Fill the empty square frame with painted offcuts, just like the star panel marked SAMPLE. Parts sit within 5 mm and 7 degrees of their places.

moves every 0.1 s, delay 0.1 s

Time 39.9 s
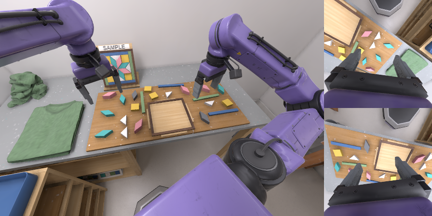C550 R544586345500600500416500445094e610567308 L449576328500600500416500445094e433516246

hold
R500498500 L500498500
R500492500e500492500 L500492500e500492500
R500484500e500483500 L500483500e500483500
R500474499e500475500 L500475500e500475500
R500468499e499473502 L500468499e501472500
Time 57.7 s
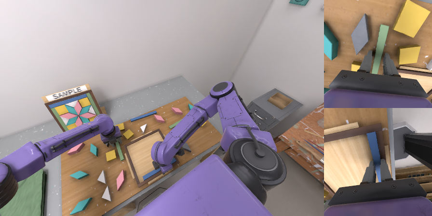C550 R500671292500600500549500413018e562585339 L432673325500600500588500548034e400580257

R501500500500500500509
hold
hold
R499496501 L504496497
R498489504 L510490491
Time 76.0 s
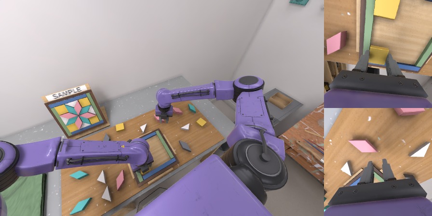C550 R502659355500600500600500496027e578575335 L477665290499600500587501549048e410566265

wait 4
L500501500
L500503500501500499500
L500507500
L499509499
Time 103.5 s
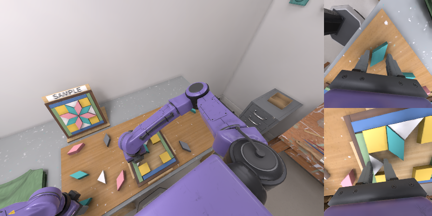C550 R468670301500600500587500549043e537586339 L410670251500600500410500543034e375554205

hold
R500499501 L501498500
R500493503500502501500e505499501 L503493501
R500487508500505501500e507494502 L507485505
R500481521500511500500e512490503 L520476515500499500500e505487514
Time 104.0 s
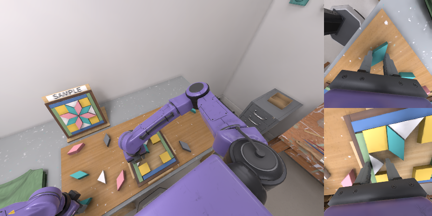C550 R468669301500600499587500549043e537586339 L411669251500600500410500543033e375554205

R501480536500516500505e516486504 L534471526500497500500e509483532
R501486548500519500500e518489504 L545476534500496500500e514484552
R501493554500521500500e518492503 L552484538500496500500e520488564
R501498556500522500500e514496501 L554492540500496499500e525494568
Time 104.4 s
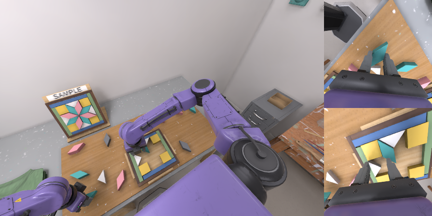C550 R468663314500600500595500531048e544582341 L422660260499600500409499540033e380547220

R501500556500522500500e511497501 L555496541500496499500e529499566
R501500556500521500500e509498500 L555499541500496499500e532503562
R500501556500521500500e505499500 L555500541501496499500e536506557
R501502554500521500500e502501500 L556500541501496499500e538507552
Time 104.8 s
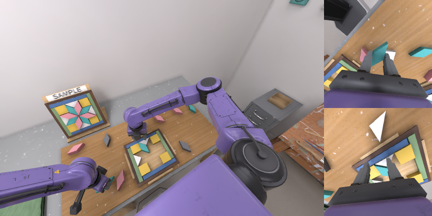C550 R468663330500600499600500509048e547581341 L438659272499600499407499537033e387547237

R501504550501521500500e499502500 L556500541501496499500e540509547
R501505538501518500500 L555500541501496499500e542511543
R500504525501514500500 L555502540501496499500e541513538
R500502512500509500500 L552503539501496499500e542515534
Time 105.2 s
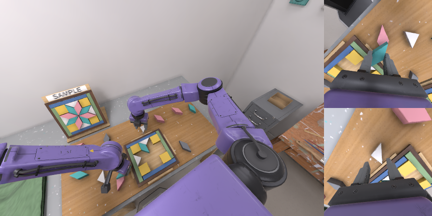C550 R468664349500600499599500483048e546582341 L459659288499600500405499532033e405551258

R500501505 L548505536501496499500e541516529
L537505528501497499500e530514520
L525505519
L512503511
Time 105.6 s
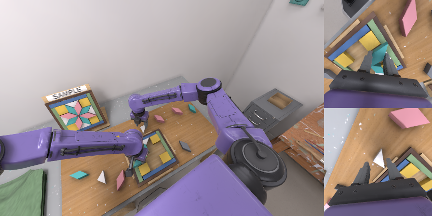C550 R468665351500600499597500477048e546582341 L473660298499600500404500528033e414555265

L504501504500499500500
hold
L500500500
hold
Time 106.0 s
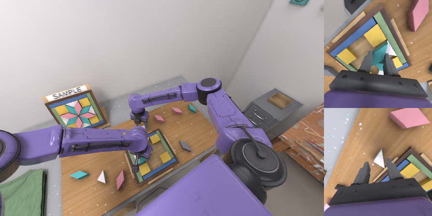C550 R468664351500600499597500477048e546582341 L476661301500600500404500527033e418556267

hold
hold
R500504500 L499501500
R500508499501500500500 L499503501501501499500
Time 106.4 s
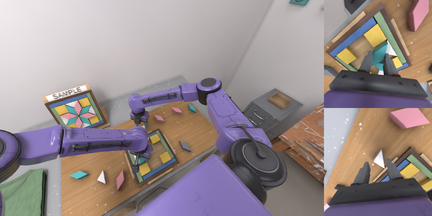C550 R468665351500600499597500477048e546582341 L476661301500600500404500527033e418556267

R501512499 L499509501
R500513500 L499514500
R500512500 L499516499500500500500
R500510500 L499515498
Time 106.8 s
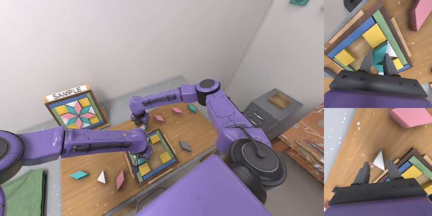C550 R468668351500600500597500477048e546583341 L476664301500600500404500528033e417558267

R500507500 L499512497
R500505500 L499508498
hold
hold
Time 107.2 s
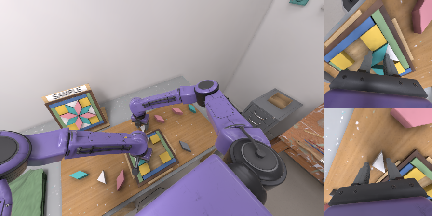C550 R468671351500600500597500477048e545584341 L475668300500600500404500528033e418560268

L500500499
R500500500500500500460 L500500499500500500510
R500499500500500500460 L500500499500500500509
R500499500500500500460
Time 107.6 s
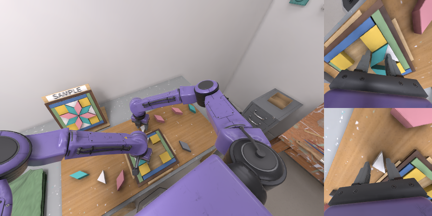C550 R468671351500600500597500477033e545584341 L475668300500600500404500527043e418560268

R500499500500500500490 L500500500
R500499499500500500490 L499499500
R501493498500498500490 L497494499500498500500
R504486495500495500500 L492488497500495500500e490491494
R512478486500489500500 L478484491500489500500e481484488
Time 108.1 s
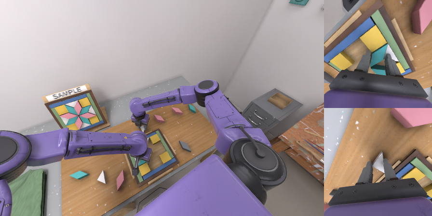C550 R468670351500600500597500478033e545584341 L475668300500600500404500527042e418560268

R521476475500484500500e528489501 L463484484500484500506e470479480
R528480468500481500500e533492499 L450489479500480500500e465478474
R532489463499479499500e534496498 L444494476500478500500e463481471
R533495463499478499500e532498496 L442498475500478500500e463484468
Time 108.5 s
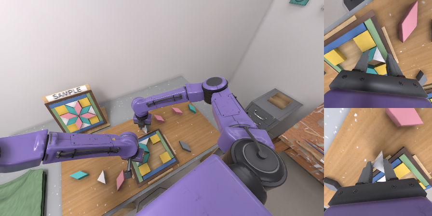C550 R474663344499600501600501493033e553581341 L464663296500600501401500511048e410553262

R533499462499478499500e531499495 L441500475499478500500e464486466
R534501462500478499500e530500494 L441502475499478500500e466489464
R534502462500478499500e529500493 L441503475499478500500e468491462
R532503463500478500500e527501492 L444504476500479500500e472494463
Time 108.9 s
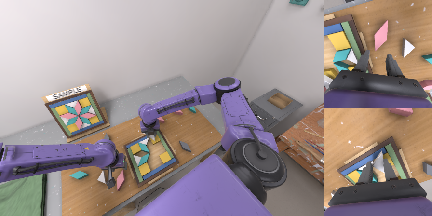C550 R485662332500600500598500519033e564580340 L445663287501600501401501485048e397548250

R529504466500479500500e524502492 L448505478500479500500e475496465
R522504474499482500500e517503494 L460505483499482501500e482499474
R515504483499486499500 L473505489499486501500e489501484
R508502492 L486503494499492501500e495500492
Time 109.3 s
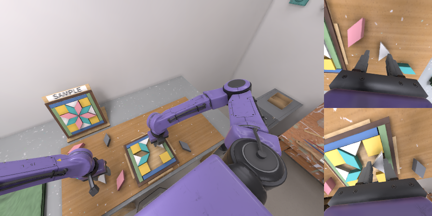C550 R495663320499600501591500542033e573581337 L427664280501600501408501461048e388547238

R504501497500496500500 L494502498500496500500e499499497
R501500499500499500500 Le500498499
hold
R500500500
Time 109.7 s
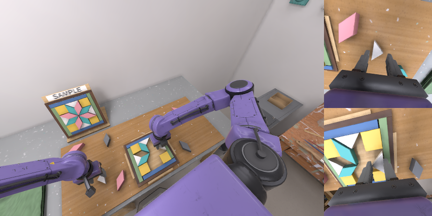C550 R497664318500600500587500549033e574581337 L423665278501600500411501455048e387547236

hold
hold
R500500500499499500500
R500500501498499499500
R500501501 L500504500
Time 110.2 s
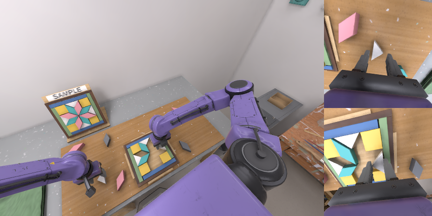C550 R497664318500600499587500549033e574581337 L423665278500600500411501455048e387547236

R500502501 L501508500500500501500
R500507500 L501512500
R500511500 L501513500
R501513501 L500511500
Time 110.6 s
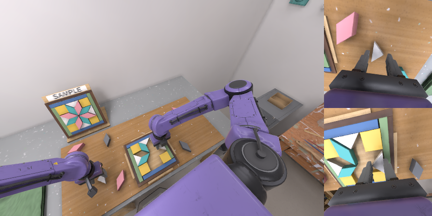C550 R497665318501600498587500550033e574581337 L424668278500600500411500455048e388548238

R502512501 L499509500
R502509501 L500507500
R502505500
R501502500 L500502500
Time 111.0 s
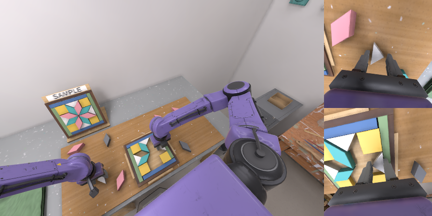C550 R498669319501600498587500550033e573582337 L423671278500600500411500455048e388550240

R501501500 Le498502498
hold
R501500500500500500510 L500500500500500500460
L501500500499500500460
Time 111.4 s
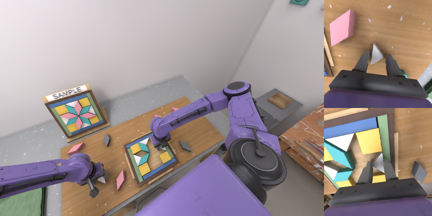C550 R498669319501600498587500549033e573583337 L423671279500600500411500455033e388550240

L501500500499500500467
hold
hold
R500500500
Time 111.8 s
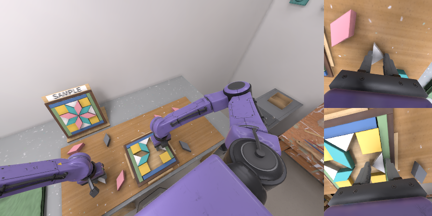C550 R498669319501600498587500549043e574583337 L423671278500600500411499455033e388551240

R500499501 L500499500500501500500
R501494503 L505493501500505500500
R505487507500501500500 L511485503500511500500
R515481519501503500500 L522477505500516500500
R526480533501506500506 L530474507500520500500e509488506
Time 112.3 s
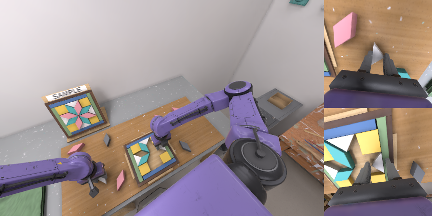C550 R499668320501600498587500549043e575582336 L425669279500600500409500459033e388549240

R535485544501507501500 L536479508500522500500
R539493550501508501500e540493477 L538487509500523500500
R540498552501509500500e536498477 L538495509500523500500
R541500552501509499500e529497480 L538499509500523499500
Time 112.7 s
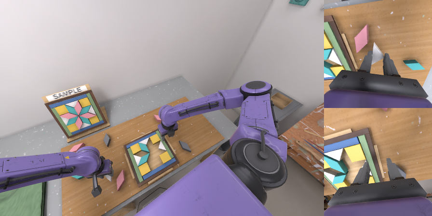C550 R508662333499600499590501543049e587578331 L436662282499600500401499483033e392546244

R541500552501509499500 L537500509500523499500
R541500552500509500500 L537500509500523499500
R541499552500509500500 L537500509500523500500e520508522
R541500552500509500500 L538500509500523500500e520510521
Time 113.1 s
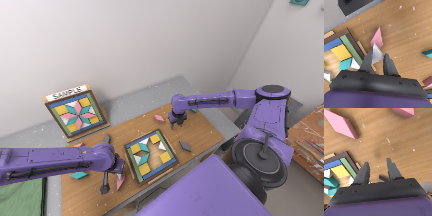C550 R522662350500600500594500533049e596576324 L448662285500600500401500510033e398548251

R541500552501509500500 L538500510500523500500e520511520
R540500552501509500500 L538500509500523500500e520511519
R540500552501509500500 L537500509500523499500
R540501552500509499500 L537500508500523499500
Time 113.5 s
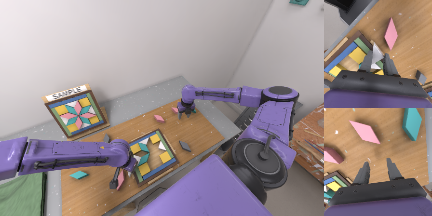C550 R536662368499600500597501523049e598576322 L461662288499600499407500537033e405551259

R539503550500508499500 L537500509501523499500
R536505546501507499500 L538500509501522500500
R528505535501506500500 L538501510501522500500e524514515
R518504523501504500500 L537501509500523500500
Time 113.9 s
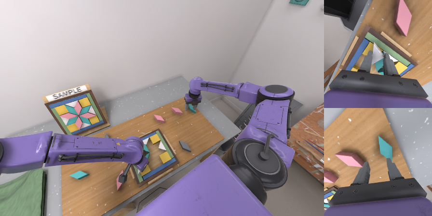C550 R549663386500600499599500513049e596576324 L474662291500600500420500561033e414555265

R509502511 L536503508500523500500
R503501504 L532504507500522500500
L525505506500519500500
R500500500 L517505504500515499500
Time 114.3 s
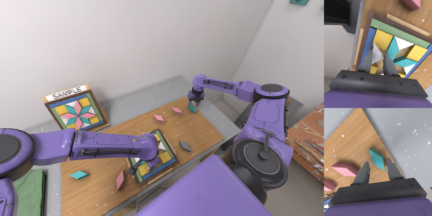C550 R554664392500600500600500509049e594576326 L486662294499600500440500580033e422560269

hold
L503501501
L501500500500501500500
hold
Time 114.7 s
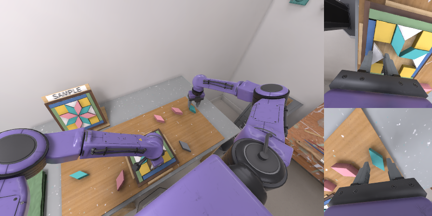C550 R554664392500600500600500509049e594576326 L491664296500600500450500587033e425563271

hold
hold
hold
R499503500 L499501499501501500500
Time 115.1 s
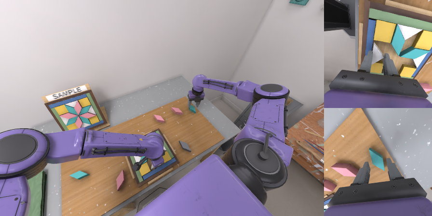C550 R554664392500600500600500510049e594576326 L491664296500600499451500587033e425563271

R499507500 L500503499e497506500
R500510500 L500507500e499509501
R500510500e497505502 L500511500e500510501
R501509500 L500513499e501508501
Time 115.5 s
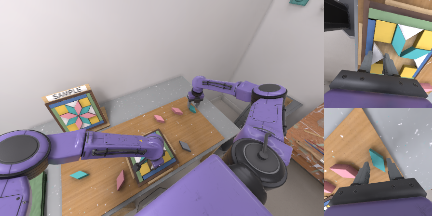C550 R554667392500600500600500509049e593577326 L491666296500600500452500588033e425565271

R500508500 L501513497e502506501
R500506500 L501509497
L501506497
hold
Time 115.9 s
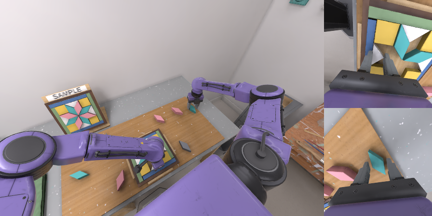C550 R554669392500600500600500510049e592578327 L491669295500600500452499588033e426567271

L500501499500500499500
hold
R500500500500500500460 L501500499500500500510
R500500500500500500460
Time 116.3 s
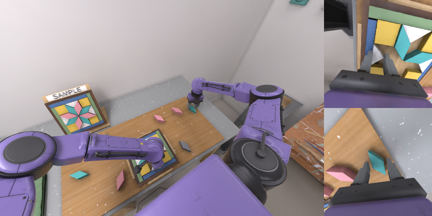C550 R554670392500600500600500510049e592578327 L491670295500600501451500587033e426567271

R500500500500500500460
R500500499500500500490
R500499499500500500490 L499499500
R498493497500501500490 L496494501
R494485493500503500500 L491487502
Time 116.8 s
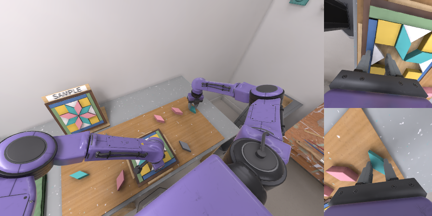C550 R554670392500600500600500509033e592578327 L491670294500600501451499587043e426567271

R482475481500509500500 L475481504500501500500
R470470467500515500500 L458479507500501500506
R460474455500520500500 L444484510e455490480
R455483450499523500500 L436491511500502500500
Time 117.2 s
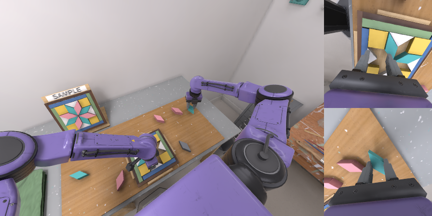C550 R545661383500600501600500495033e597575323 L479663297500600501452499588049e416561267

R453492447499524500500 L434497512
R453497447499524500500 L433500513499502500500
R453499447499524500500 L433500513e461502472
R453500447499524500500 L433500512500502500500e464503471
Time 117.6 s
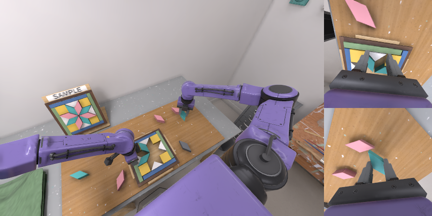C550 R532659367500600501596500470033e598575323 L460662300500600500454500589049e404561260

R453500447499524500500 L433500511e467505471
R453500447499524500500e481504515 L433501512500502501500e471506472
R453500447499524500500 L433500512
R454501447500524501500 L434500512500502501500
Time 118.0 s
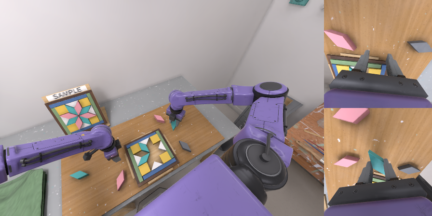C550 R516659349501600500583500445033e593575327 L437662305500600500456500590049e393562251

R454501447500524501500 L434500512
R454501448500524501500e459503522 L434500512500502500500e484510480
R455503450499523500500e454505521 L433500512e487511482
R459505454499521500500e453506519 L433500513500501500500e489512486
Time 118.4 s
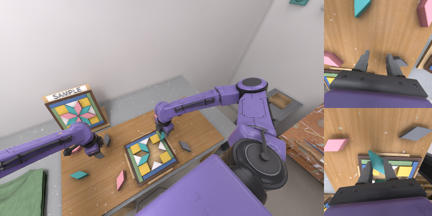C550 R500659331500600500565500424033e581576334 L414662309500600500458500591049e386565243

R468505464500516500500e461506513 L433501513500501500500e493512488
R479504476500511501500e474504508 L434502513500502501500e495513493
R490503487 L437503511
L442505510
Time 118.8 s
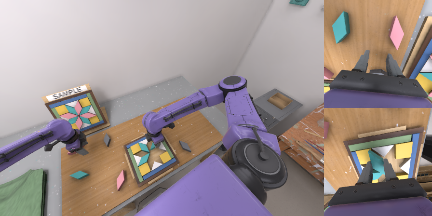C550 R490661320500600500550500413033e568578339 L392663313501600500460500591049e383569238

L456505508
L471504506501501500500
L485503503
R500499500
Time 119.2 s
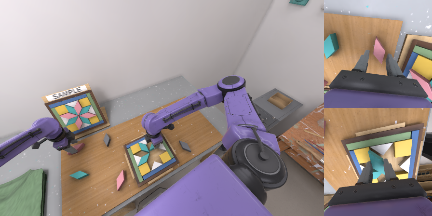C550 R490661319500600500549500413033e566578339 L377664315501600500461500592049e383573239

hold
hold
R500500500
hold
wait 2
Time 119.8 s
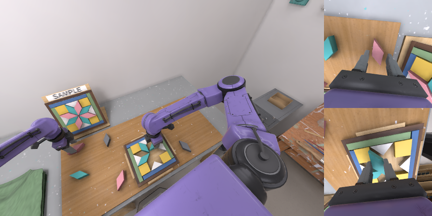C550 R490661319500600500549500413033e566578339 L376665315500600500461500592049e383574239

hold
L501499501
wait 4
R500501500 L500502499
R501503499 L500505499
